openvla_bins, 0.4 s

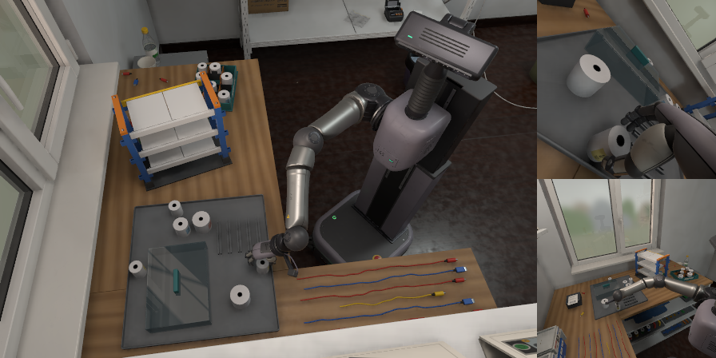R -20 265 1192, 1 54 84, -100 -6 5, 49, tips 13 9 105, 20 71 105, 5 71 105, -8 34 55. Base. Camera 1207, 0 -54 -84

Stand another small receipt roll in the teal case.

128 128 128 128 128 128 147 128 132 128 128 124 128 128 125 128 128 128 128 128 128 128
